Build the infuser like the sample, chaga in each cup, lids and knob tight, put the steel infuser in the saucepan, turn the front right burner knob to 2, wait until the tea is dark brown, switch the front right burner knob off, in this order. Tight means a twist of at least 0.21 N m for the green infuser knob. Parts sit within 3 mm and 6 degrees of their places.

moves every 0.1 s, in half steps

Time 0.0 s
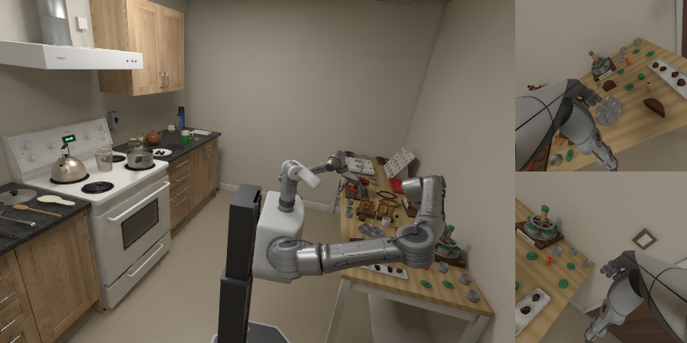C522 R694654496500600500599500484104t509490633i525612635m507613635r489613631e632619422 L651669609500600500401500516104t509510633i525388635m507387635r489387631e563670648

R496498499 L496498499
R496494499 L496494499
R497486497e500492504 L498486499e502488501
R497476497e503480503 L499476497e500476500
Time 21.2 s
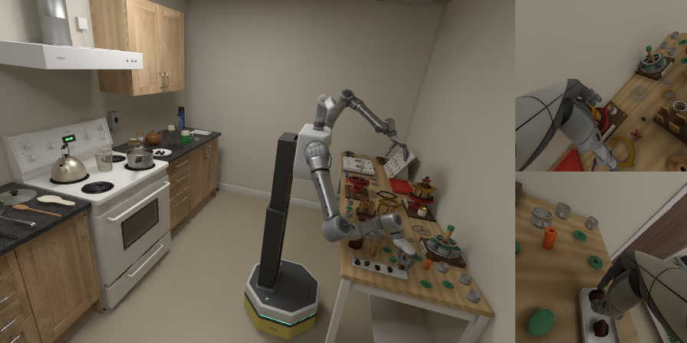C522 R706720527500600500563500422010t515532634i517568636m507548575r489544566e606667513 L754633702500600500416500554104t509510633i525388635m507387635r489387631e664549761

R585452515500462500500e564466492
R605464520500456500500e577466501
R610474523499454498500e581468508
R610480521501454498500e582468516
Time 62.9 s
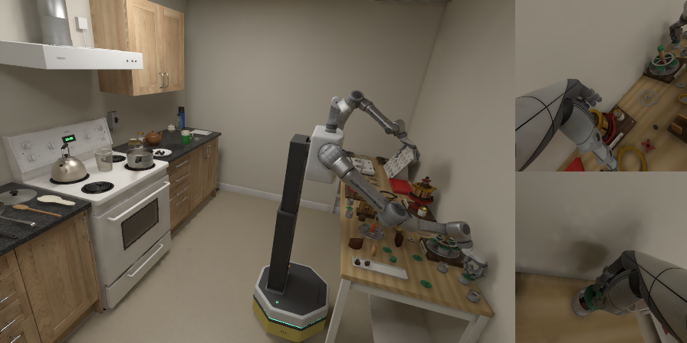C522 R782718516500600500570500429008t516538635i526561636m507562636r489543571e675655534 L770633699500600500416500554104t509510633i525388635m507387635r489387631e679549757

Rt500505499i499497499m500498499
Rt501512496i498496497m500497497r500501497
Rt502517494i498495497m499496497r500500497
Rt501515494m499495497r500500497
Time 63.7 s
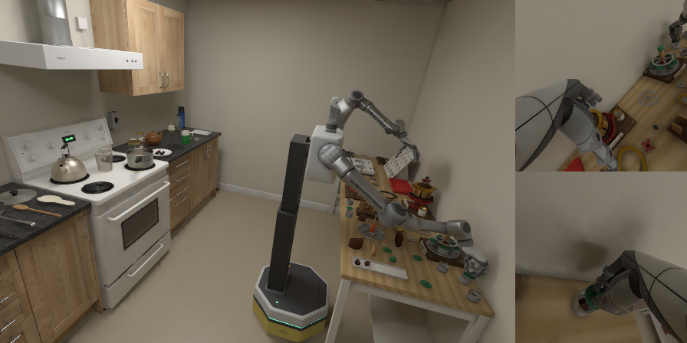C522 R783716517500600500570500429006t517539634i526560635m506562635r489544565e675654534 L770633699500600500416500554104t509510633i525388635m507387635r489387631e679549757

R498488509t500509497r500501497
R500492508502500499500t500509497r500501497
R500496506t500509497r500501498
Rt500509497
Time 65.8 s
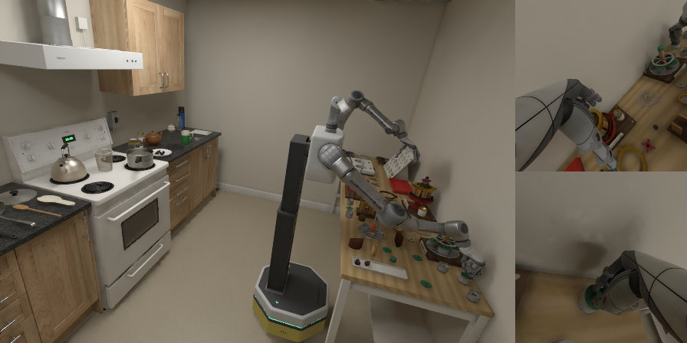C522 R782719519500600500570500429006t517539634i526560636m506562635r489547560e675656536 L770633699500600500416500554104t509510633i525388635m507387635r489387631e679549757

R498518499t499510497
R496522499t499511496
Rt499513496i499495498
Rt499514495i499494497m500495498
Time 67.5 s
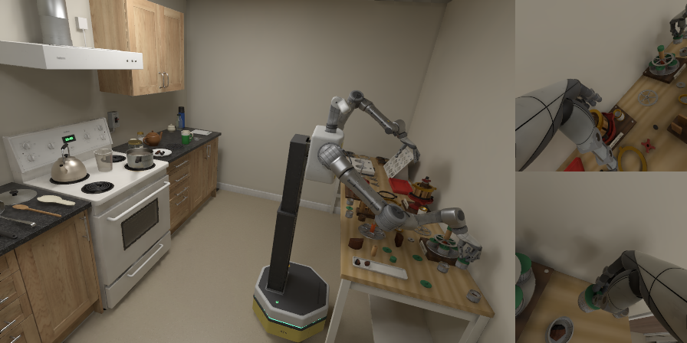C522 R776702529501600499588499453005t517540634i526560635m507562635r489547560e667653523 L770633699500600500416500554104t509510633i525388635m507387635r489387631e679549757

R427478597502434501500t501513496
R426492601502432501500t501513496
R427498603502432501500t501513496e461492465
R429498603502432501500t501513495
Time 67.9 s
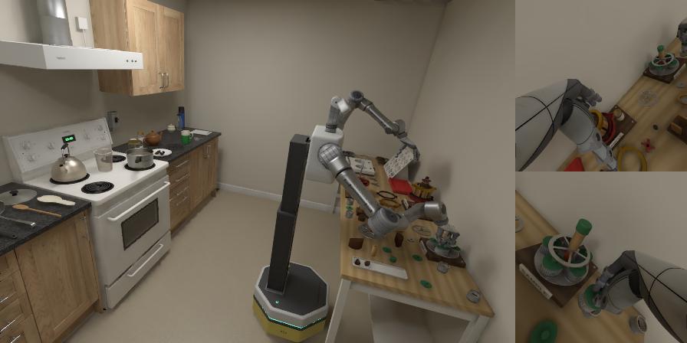C522 R760700551501600499600499501005t517540634i526560635m507562635r489547560e655653513 L770633699500600500416500554104t509510633i525388635m507387635r489387631e679549757

R427500603502432501500t501513495
R427500603502434501500t501513496
R427498603502434501500t501513496
R427498603501432502500t501513496
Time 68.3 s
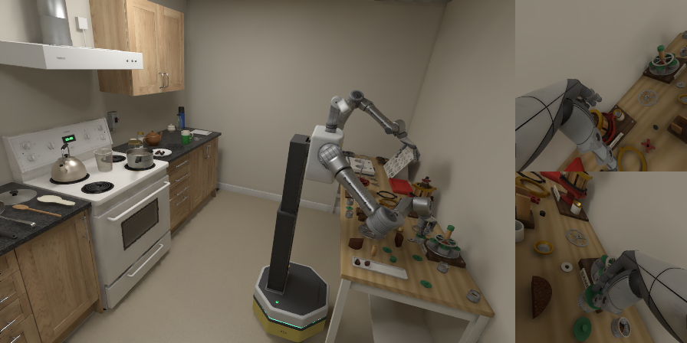C522 R745700573501600499588500548005t517540634i526560635m507562635r489547560e651651509 L770633698500600500416500554104t509510633i525388635m507387635r489387631e679549757

R427500605501432502500t501513496
R429498605502432501500t501513496
R429498603503432503500t501513496
R427500603503434503500t501513495
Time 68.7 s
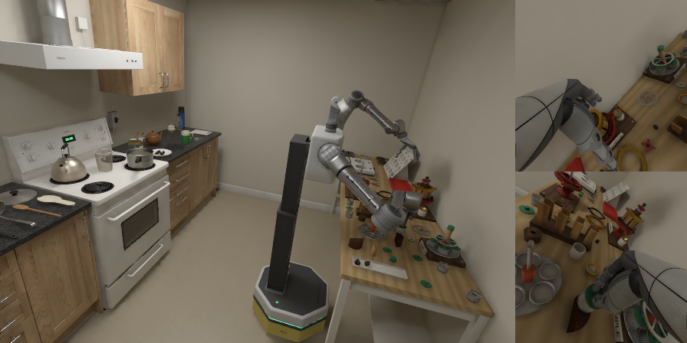C522 R732701593501600499558501581005t517540634i526560635m507562635r489547560e656647509 L770633698500600500416500554104t509510633i525388635m507387635r489387631e679549757

R427502603502434501500t501513495
R430514600501432502500t501513496
R433534595501432502500t501513496
R449550572502448501500t501513496
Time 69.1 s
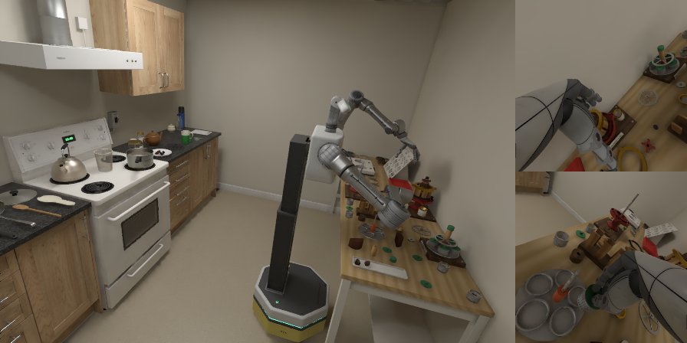C522 R715706617500600499507501600005t517540634i526560635m507562635r489547560e667646518 L770633699500600500416500554104t509510633i525388635m507387635r489387631e679549757

R471560539502476501500t501513496
R487550514500494500500t501513496
Rt501513496
R496502499t501513495
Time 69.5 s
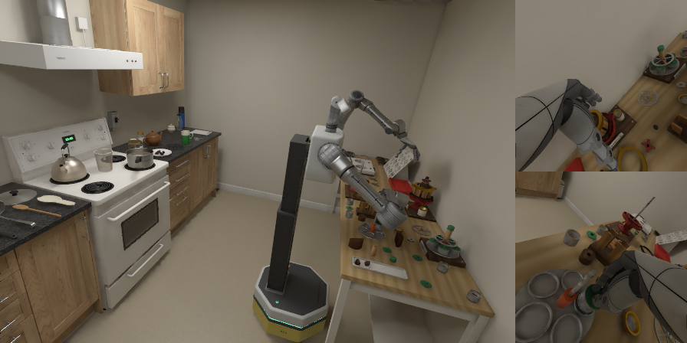C522 R713714620500600499501501600005t517540634i526560635m507562635r489547560e668651523 L770633698500600500416500554104t509510633i525388635m507387635r489387631e679549757

Rt501513495
Rt501513495
Rt501512496
R499498498
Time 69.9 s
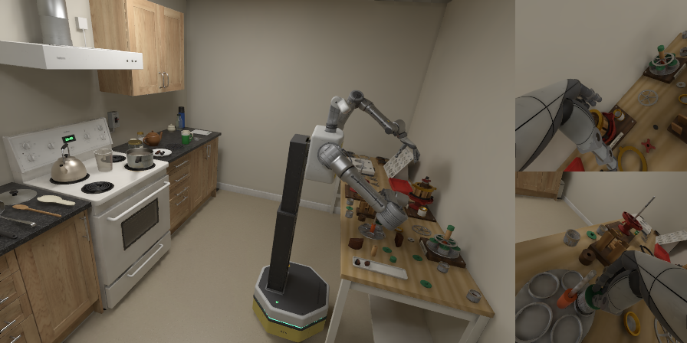C522 R713714620500600499501501600005t517540634i526560635m507562635r489547560e668651523 L770633699500600500416500554104t509510633i525388635m507387635r489387631e679549757

R499498498
hold
hold
R498500499504500499500
R497504497506500498500
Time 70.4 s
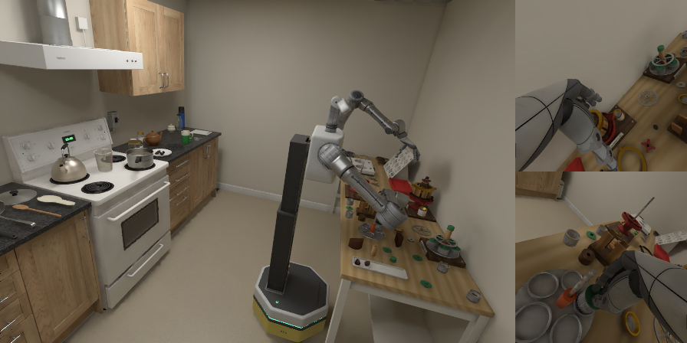C522 R713714620500600500501500600005t517540634i526560635m507562635r489547560e668651522 L770633699500600500416500554104t509510633i525388635m507387635r489387631e679549757

R497510497503500497500
R497512497
R498510499
R499508498
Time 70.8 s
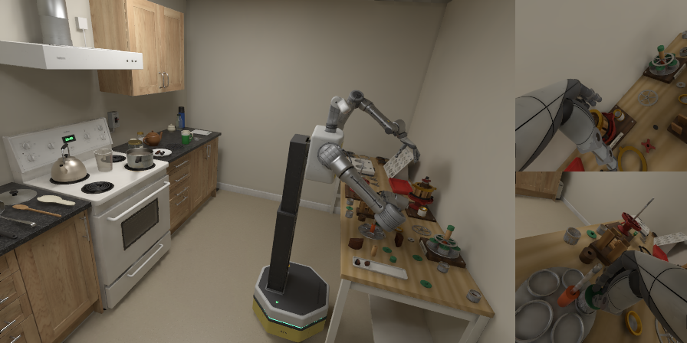C522 R713717620501600502501498600005t517540634i526560635m507562635r489547560e667653522 L770633699500600500416500554104t509510633i525388635m507387635r489387631e679549757

R498504499
hold
hold
hold
Rt501506498i499496499m500496498
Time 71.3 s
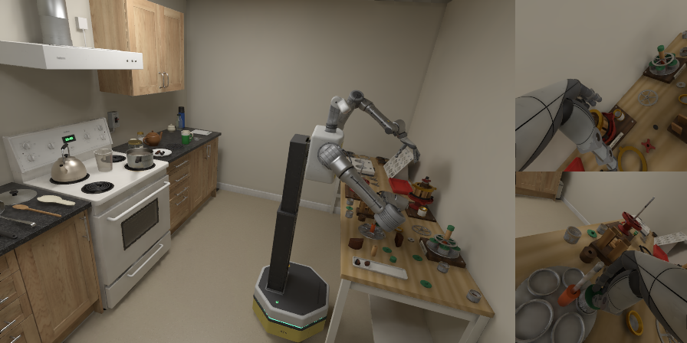C522 R713718620501600502501498600005t517540634i526560635m507562635r489547560e666653522 L770633699500600500416500554104t509510633i525388635m507387635r489387631e679549757

R498496499t500499500i500499500m500499500
Ri500501500m500501500
hold
Rt500500499i500502500m500501500
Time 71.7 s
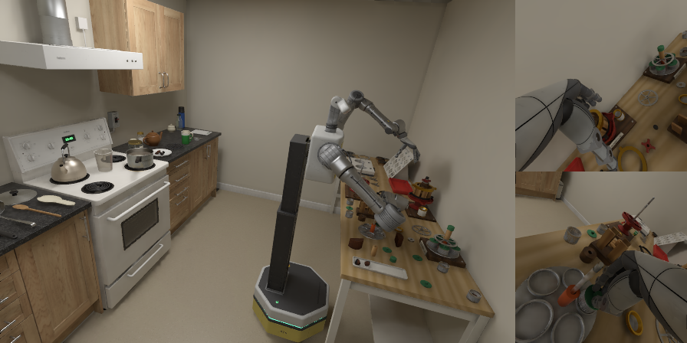C522 R713718620501600502501498600008t516538634i526561636m507563635r489547560e666653522 L770633699500600500416500554104t509510633i525388635m507387635r489387631e679549757

Rt500499500m500501500
Rt499495500i500505500m500505500
R501492496502502499500t499492500i500510499m500509499r500498505
R508474477502508499500t498490500i500512500m500510500
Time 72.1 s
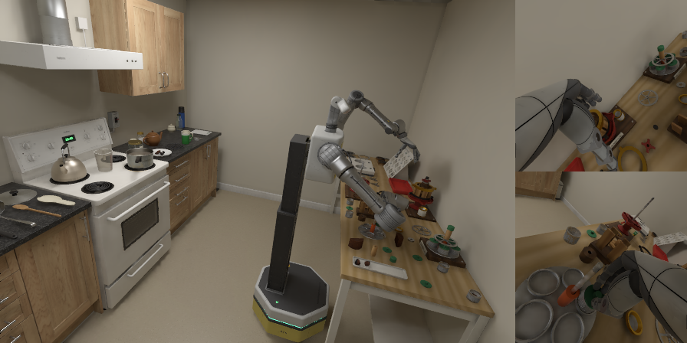C522 R714717619502600502502498600018t516533634i526567635m507569635r489546562e666653522 L770633699500600500416500554104t509510633i525388635m507387635r489387631e679549757

R518460453500518500500r500499506
R536470421499536502500r500499506
R549486393501552502500
R554500381501560502500r500499503
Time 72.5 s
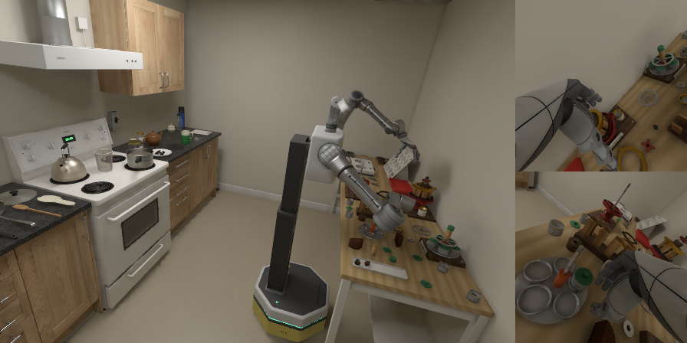C522 R722711603501600502527498596033t515526634i526575636m507575635r489544570e659649513 L770633699500600500416500554104t509510633i525388635m507387635r489387631e679549757

R556506379498562501500
R556508381498562501500
R555508383498560501500r500500501
R555514383498560501500
